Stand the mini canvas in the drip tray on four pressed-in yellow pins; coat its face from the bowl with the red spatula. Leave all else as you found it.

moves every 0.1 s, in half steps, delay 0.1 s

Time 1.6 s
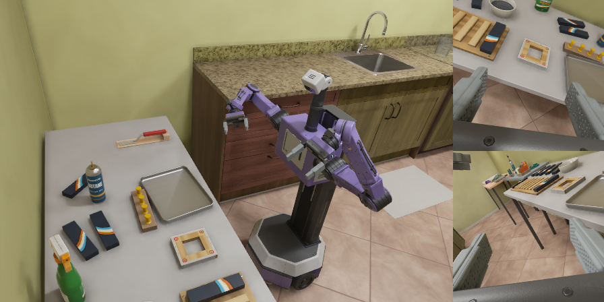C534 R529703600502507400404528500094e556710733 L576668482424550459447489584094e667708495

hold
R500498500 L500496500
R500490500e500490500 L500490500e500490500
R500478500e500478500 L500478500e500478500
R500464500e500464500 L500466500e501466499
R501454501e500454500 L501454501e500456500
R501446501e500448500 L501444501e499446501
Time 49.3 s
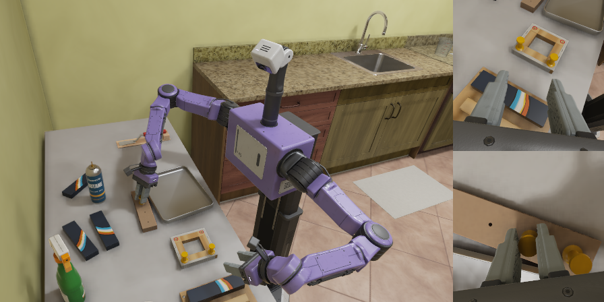C534 R431737501480594473419500559022e447663597 L521701406441558557570500572048e625684417

R501456499
R503424497e505476506
R512412495500498500500e507472507
R544426483500496500500e503472492
R576456468500492500500
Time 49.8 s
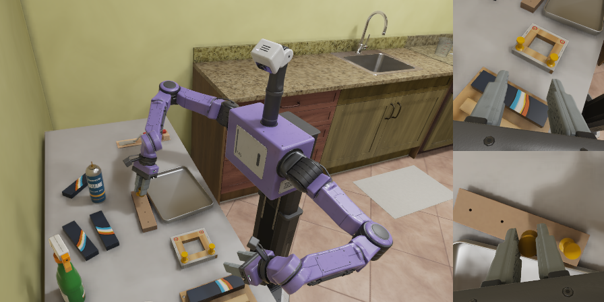C534 R432723501480594472419500559022e448659599 L521701406441558557570500572048e625684417

R600484456500490500500
R608498452500488500500
R610504453501488499500e494482436
R609504454501488499500e497482428
R609506454500490500500e499484423
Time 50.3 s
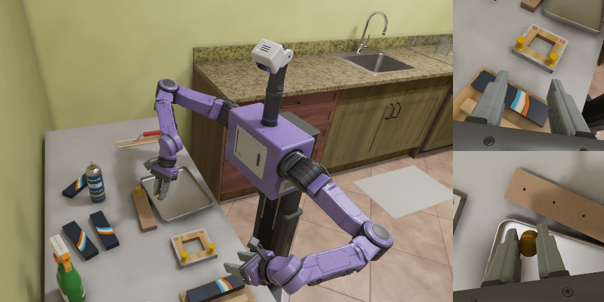C534 R457720490482594471414499551022e447652585 L521701406441558557570500572048e625684417

R609504454499490499500e505482418
R610504453499488499500e509482414
R610504453500488500500e514482413
R608504452500488500500e521484406
R606504454500490500500e527486407
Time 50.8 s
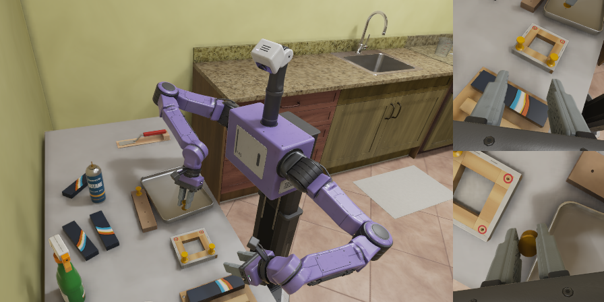C534 R480721480484594470410499544022e448648570 L521701406441558557570500572048e625684417

R594504459499490499500
R577504469499492499500
R546500480
R520500493
hold
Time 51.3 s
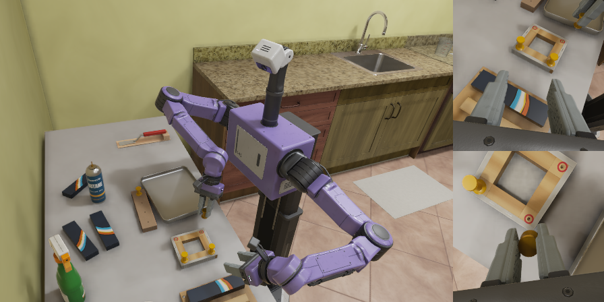C534 R497722472487594469408500539022e454646552 L521701406441558557570500572048e625684417

hold
hold
R495518488500500500490
R489536475
R486550469e499538474
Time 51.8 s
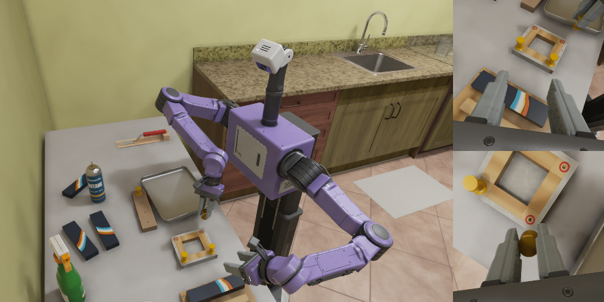C534 R497724471487594469408500539022e454646552 L521701406441558557570500572048e625684417

R486550472e498540477
R491542484
R496532493
R500530500
R501532501
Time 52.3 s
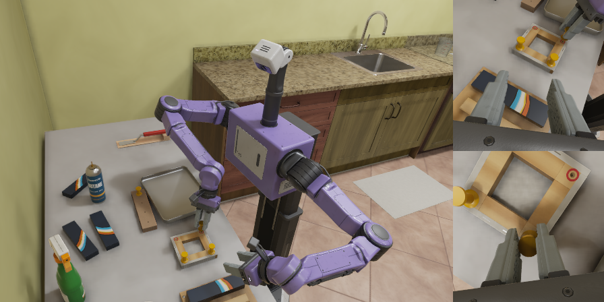C534 R495734466487594469408500539022e454654546 L521701406441558557570500572048e624684417

R499538501
R497544500e498530491
R497540500
hold
R499520501
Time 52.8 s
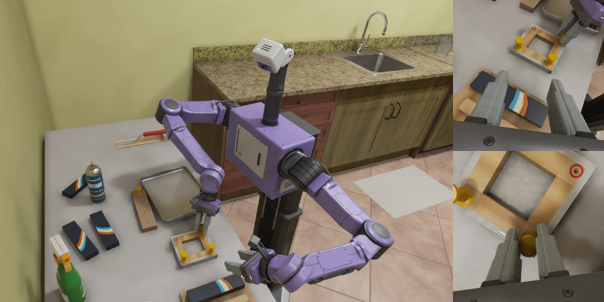C534 R495737466486593467408500539022e454656546 L522700407441558557570501572048e625684417

R500508500
R500506500
R500504500
hold
hold
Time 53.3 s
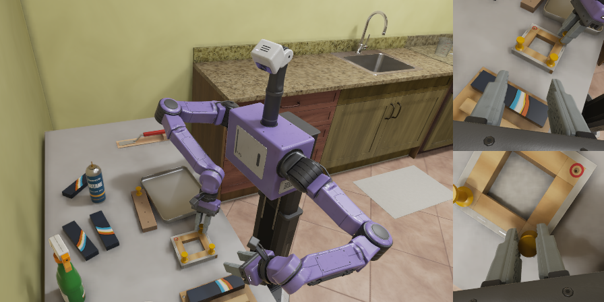C534 R495737467486594468408500539022e454656546 L521701406441558557570500572048e624684417

hold
R499500499500500500500
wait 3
R500500500500500500517
hold
hold
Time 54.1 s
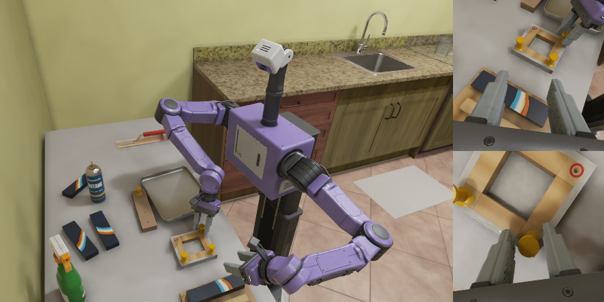C534 R495737466487594468408500539039e454656546 L521701406441558557570500572048e625684417

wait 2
R501480501
R500454503501500499500
R479436516501502499500e492466536
R454434533500504500500e482470561
R427456554500508500500e472482586
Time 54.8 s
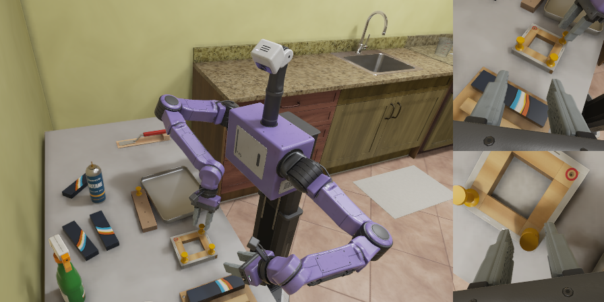C534 R494731467487594469408500539039e454652548 L521701406441558557570500572048e625684417

R410480567500510500500e469496600
R401498575500510500500e470508610
R398502575501510501500e475514610
R398504575501510501500e484518611
R399504574501512501500e491522610
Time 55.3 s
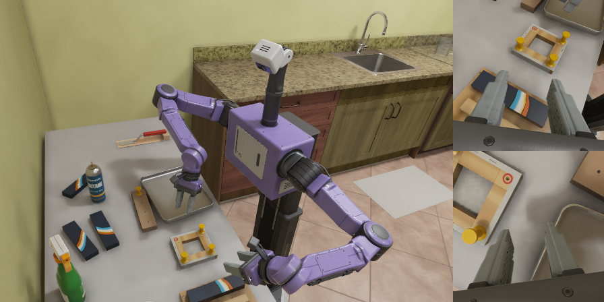C534 R474725482485594469411501545039e448651571 L521701406441558557570500572048e624684417

R399506576500512500500
R399504576500512500500
R398504575503512500500
R399504574503512500500
R399504574501510501500e520528579
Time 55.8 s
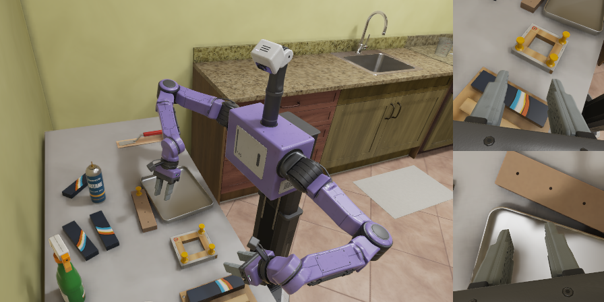C534 R451726499482594471415500553039e448656596 L521701406441558557570500572048e625684417

R399504574500510500500e522530576
R408504568500510500500e522526564
R423502558500510500500
R451502538
R478500517
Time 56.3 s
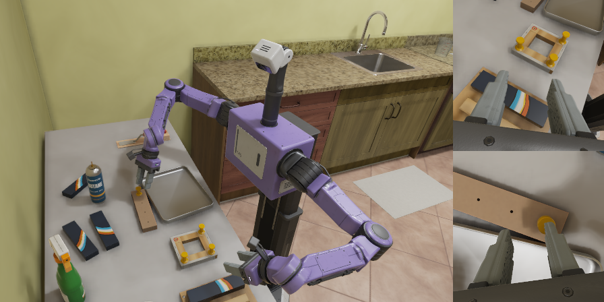C534 R430727515480594472420501560039e453661612 L521701406441558557570500572048e625684417

hold
hold
hold
R496520496
R491540490
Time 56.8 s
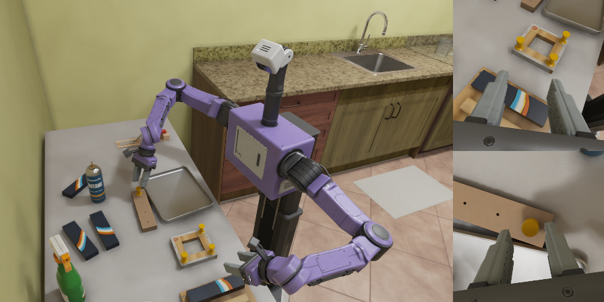C534 R427727517480594473420500561039e453662613 L521701406441558557570500572048e625684417

R490552485
R490548485
R494532490
hold
hold
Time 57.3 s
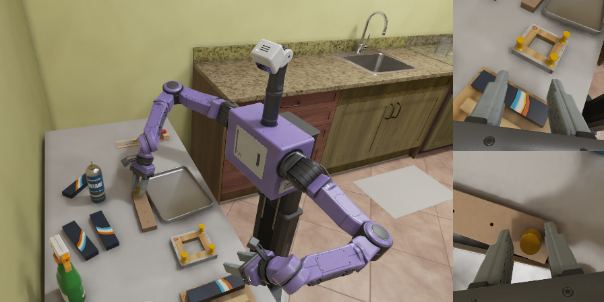C534 R425736514480594473420500561039e451663609 L521701406441558557570500572048e625684417

hold
hold
R500500500500500500477
hold
hold
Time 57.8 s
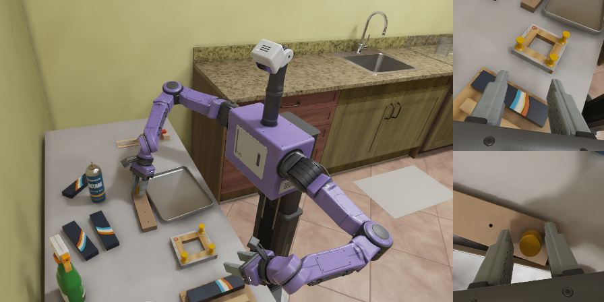C534 R425737514480594473421500561024e451663609 L521701406441558557570500572048e625684417

hold
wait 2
R500476500
R501450499
R508418491e505478506
R520406480501498501500e502472493
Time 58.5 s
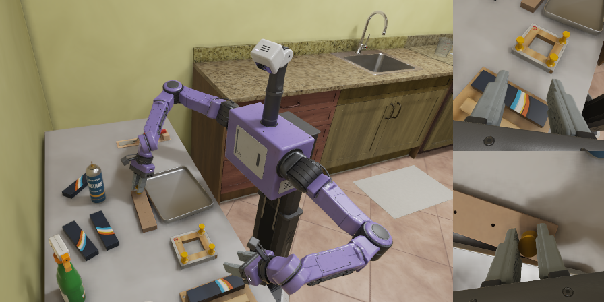C534 R425733514480594473420500561022e451662609 L521701406441558557570500572048e625684417

R544428453501492501500e492470470
R570466425500488500500e482470441
R586494407500484500500e477476416
R591504400500484500500
R592506402500484500500
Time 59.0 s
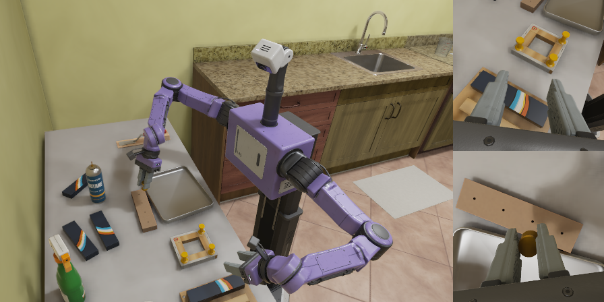C534 R438720500481594472416499554022e448655596 L521701406441558557570500572048e625684417

R592506405499484499500
R592504405499482499500e496488394
R591504403499482499500e502494394
R591504403499484499500e509498390
R589504405497484500500e516498392
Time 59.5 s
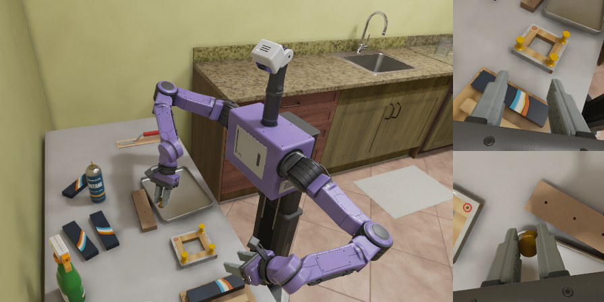C534 R457721480485594470410499544022e447651576 L521701406441558557570500572048e625684417

R581504414499486501500e520502402
R566504430499488501500
R539502457
R515500481
hold
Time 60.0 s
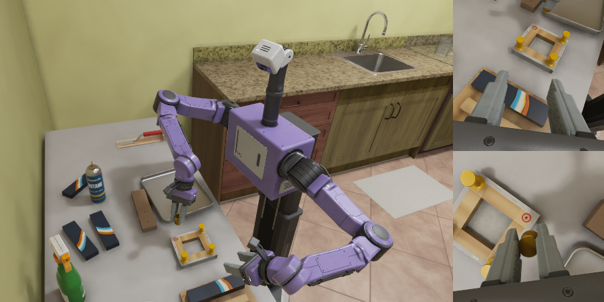C534 R474722462487594469406499535022e451651556 L521701406441558557570500572048e625684417

R499500501
hold
R499504499500500500490
R494518487
R489536475
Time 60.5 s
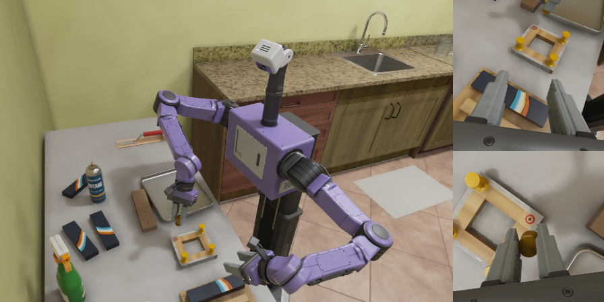C534 R474722461488594468406499535022e451651555 L521701406441558557570500572048e624684417

R488548471
R490550474
R494542484499500499500
R498534494e499524490
R499530499e496526498
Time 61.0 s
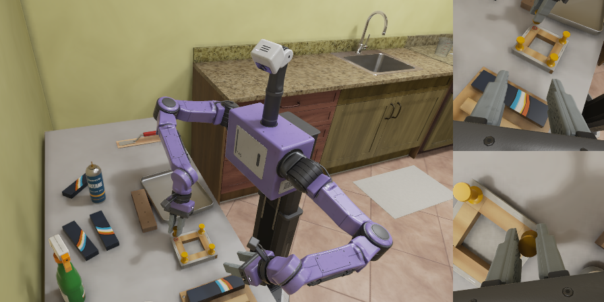C534 R472732456488594469406500535022e452657550 L521701406441558557570500572048e625684417

R499534501
R497542500
R496548501
R496544501
R496538501
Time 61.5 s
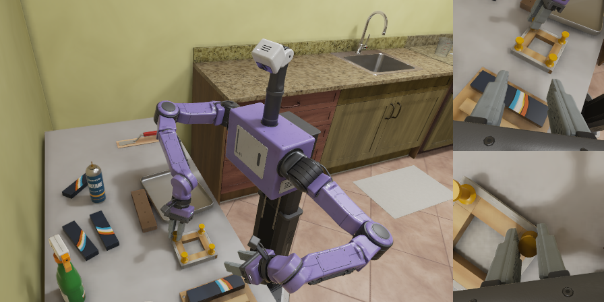C534 R472737456488594467406500535022e452661549 L522700406441558557570501572048e624684417

R497524500
R500508500
R500504500
hold
hold
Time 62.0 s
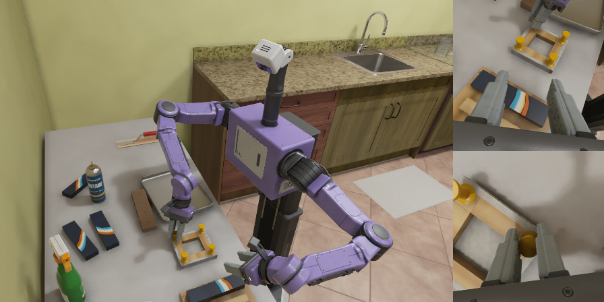C534 R472737456488594468406500535022e452660549 L521701406441558557570500572048e624684417

hold
hold
R500494500 L491504516509496495500
R500484500 L481508536519494488500
R500468500e500488506 L467510562532492482500
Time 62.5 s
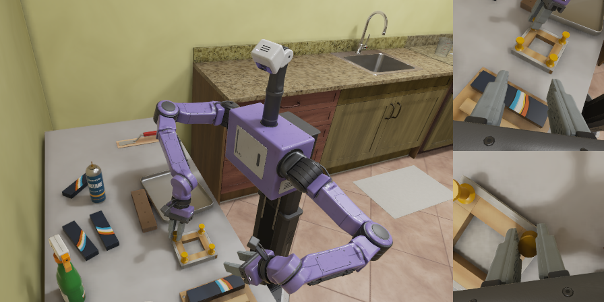C534 R472737456488594468406500535022e452660549 L521701407441557557569499572048e624684417

R501452501e500482508 L459512580541490477500
R498432504e499472514 L452514596550486472500
R495418510500498500500e499462523 L446514605554484468500
R489414523500496500500e495462537 L444516609556484466500
R481418539499494499500 L443516607557484468500
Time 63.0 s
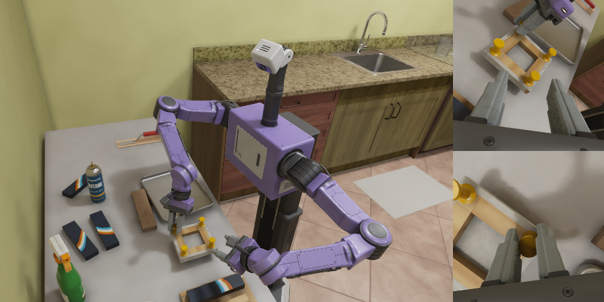C534 R471726456488594468406499534022e452654551 L511704425446547570559463571048e621678414

R466432557499492499500 L443516607559484467500
R459448571499490499500 L442514603556484466500
R459468571500490497500 L449514591548486470500e432460478
R464480562501490499500 L457512575538488477500e450494483
R470486554500492500500e489512563 L464508562534490481500e467530487
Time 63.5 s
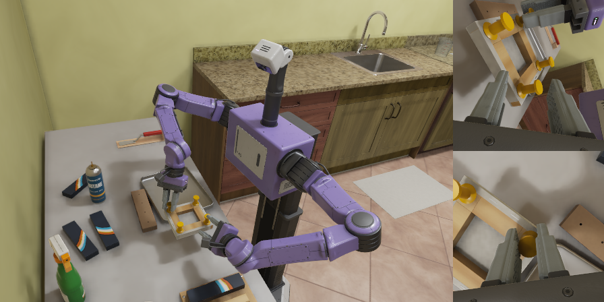C534 R464712469490594467404500528022e449649567 L499707448448529580536422552048e606663407

R473488548500492500500 L468508555532490482500e475552487
R474490550500492500500e496512541 L468508555532490482500e479564492
R470488551500492500500e497512559 L468506558532490482500e480568496
R470488554499492499500 L466506557532490482500e477570499
R465486563499490499500 L461510564537488481500e473580503
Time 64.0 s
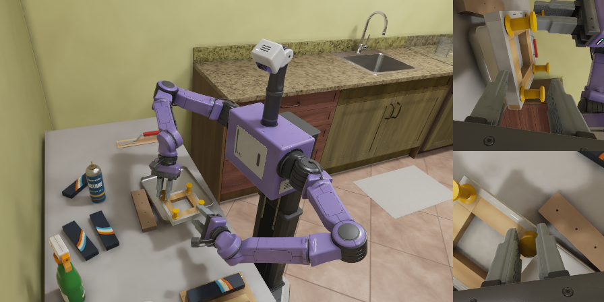C534 R457709480492594467402499521022e447651581 L491709462445516582520407531048e599673405

R459482574500488497500 L455510572541486477500e467592508
R459482574501488499500 L459510568540488478500e468588512
R462484566499490499500 L467506556532490482500e478574514
R476490543 L480502534520492490500
R490494519
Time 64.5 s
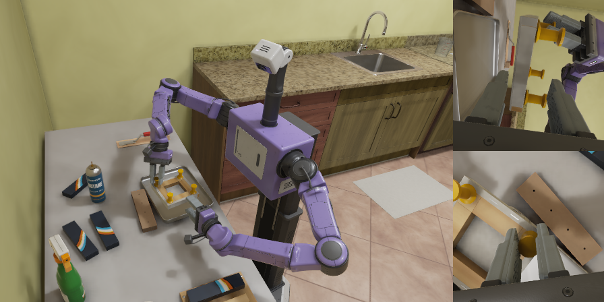C534 R448705497495594466401499512022e449656601 L481712478440501580501400503048e592693407

R500498503501500499500 L497500503
R501498499 L500500497
hold
hold
L489506515500502503500
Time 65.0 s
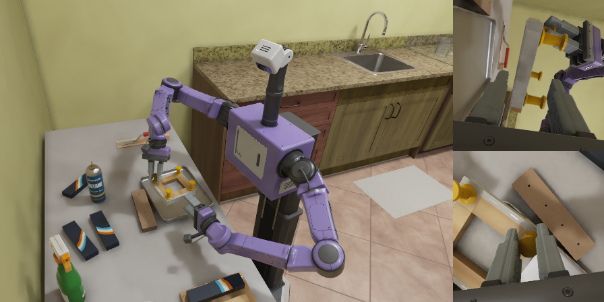C534 R447705498496594466401500512022e449656601 L480712478438500579500400500048e591694407

L480510526498502507500e475536511
L471512537500502508500e466548516
L468508536e466544516
L468502539500500503500e464538516
L472500538e468532515
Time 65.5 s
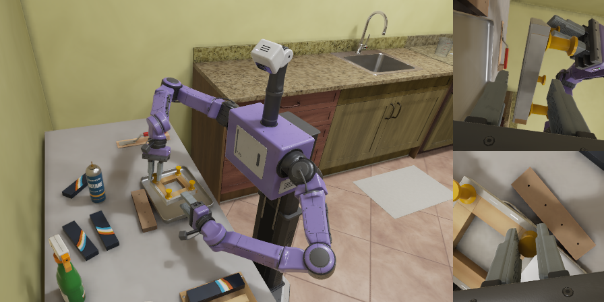C534 R447705498496594466401500512022e449656601 L475713485440498580504400500048e584702410

L483498526e478520511
L492498512
hold
hold
hold
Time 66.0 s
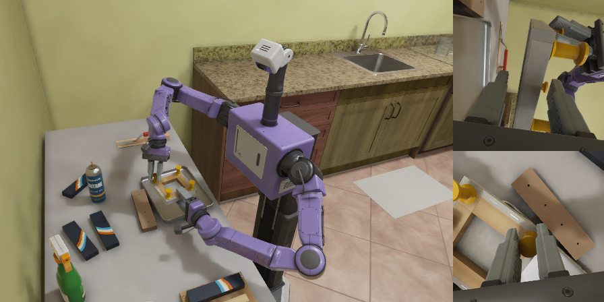C534 R447705498496594466401500512022e449655601 L472713489439498580505400501048e581705412

L500500500500500500462
hold
hold
hold
hold
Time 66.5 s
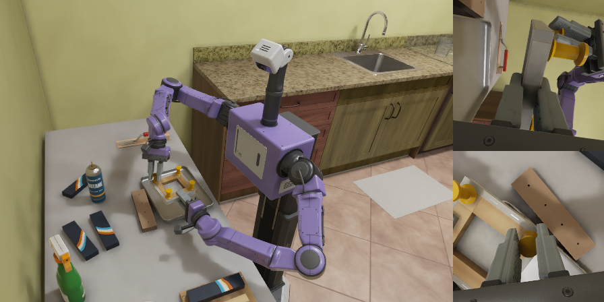C534 R447705498496594466401500512022e449655601 L472713489439498580505400501018e581705412

hold
R500500500500500500526 L501500501500500500492
hold
hold
hold
R501484501
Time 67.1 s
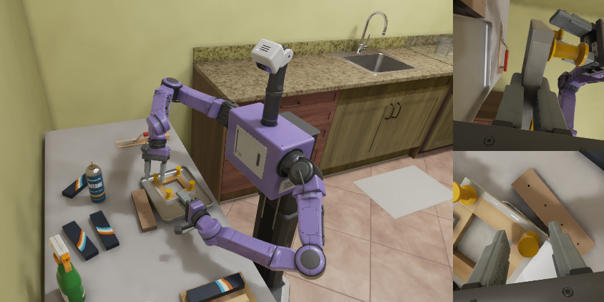C534 R447705498496594466401500512048e449655601 L472714489439498579504400501017e582705412

R501454501
R488432516
R466426543
R450444576500504500500 L500498503497500505500
R446468602500510500500 L498498507489502512500e498514507
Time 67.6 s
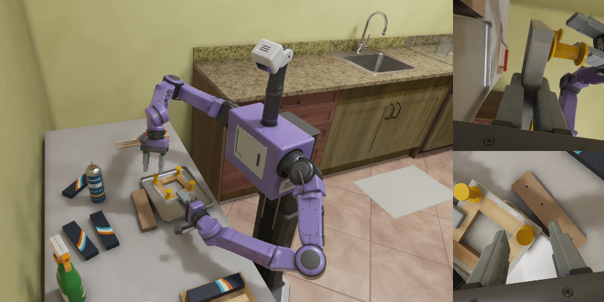C534 R445695501496594466401500512048e451652604 L472714489439498580505400501017e582705412

R451494619500516500500 L496498514480504523500
R462512625501524499500 L498500518471506534500
R469520627501528499500 L497500521463508543500
R474524627501532499500 L496500522459510550500
R473526629503532500500 L494500524456512556500
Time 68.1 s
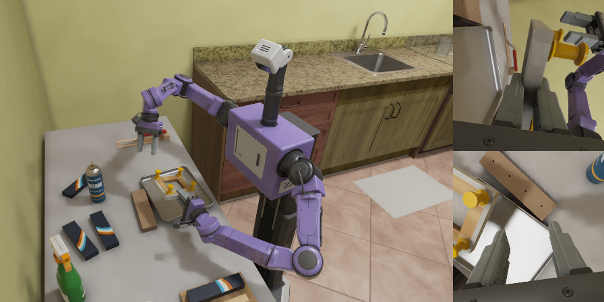C534 R434693527491594466403500525048e461660625 L471714492443501582524405518017e580707413

R474526630503532500500 L494502527454512557500
R474526630503532500500 L494500529454512557500
R474526630501532499500 L494500527456512556500
R474526630501532499500e581552546 L494500527457514557500
R473526629500532500500e581544537 L496502525458516559500
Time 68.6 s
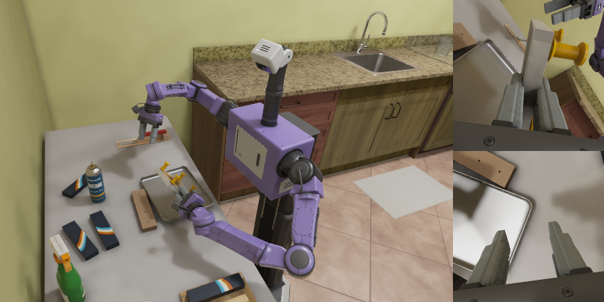C534 R428699559483594470414501551048e482676643 L470714498449509586567441545017e572708414

R473526629503532500500 L496502525460516557500
R474526630503532500500 L496500525463516555500
R474526630503534500500 L494500524464516553500
R474526630503534500500 L494500524464518553500
R473526632501532501500 L496500522466518555500
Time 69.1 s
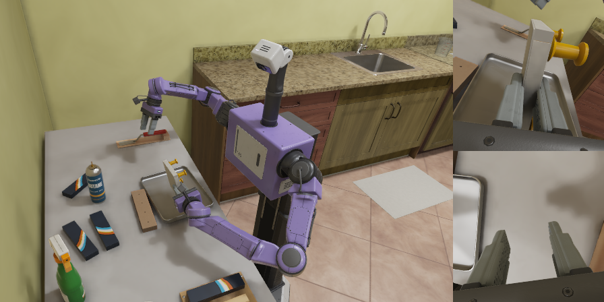C534 R422704586477594475427501569048e496683648 L469715504455515588587486547017e567709416

R473526632500532500500 L496500525466520557500
R473524632500532500500 L496500525465522560500
R474524630501532499500 L494500527465524560500
R476522620503530500500 L494502524468526560500
R480520606503526500500 L496502525468526560500
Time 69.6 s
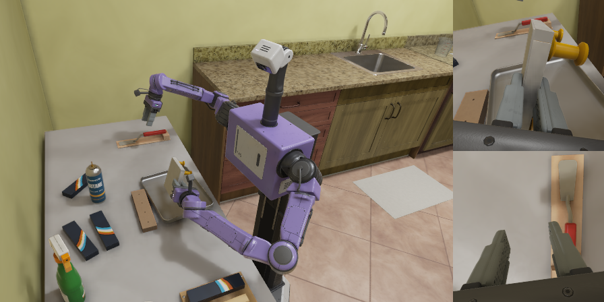C534 R416709616471594481447501585048e506689649 L467715509461522590588539528017e561709418

R484514576503520500500 L496500525469528562500
R492508542 L496500525469528562500
L496500525471528561500
L494502524471528561500
L494500524471528561500
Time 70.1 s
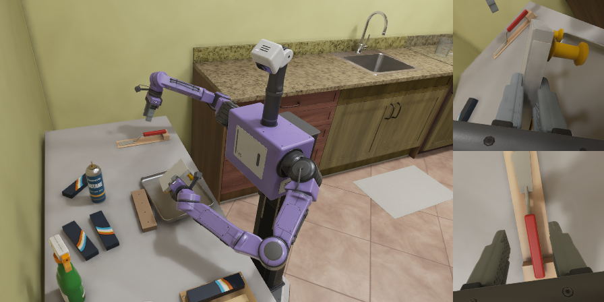C534 R413713632469594486459500591048e508690649 L466716515470528591561579496017e554708421

L496500522471528558500
L495504521474526552500
L498510518478522544500
L498522513485516532500
L500538506492508518500
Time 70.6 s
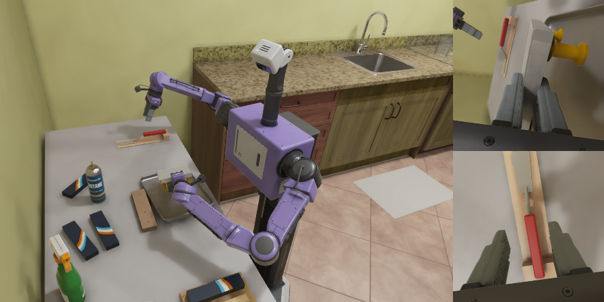C534 R413713632469594486459500591048e508690649 L465717521475536590519593468017e547706423

R501498499 L501542501
L500536500
L500522500
hold
hold
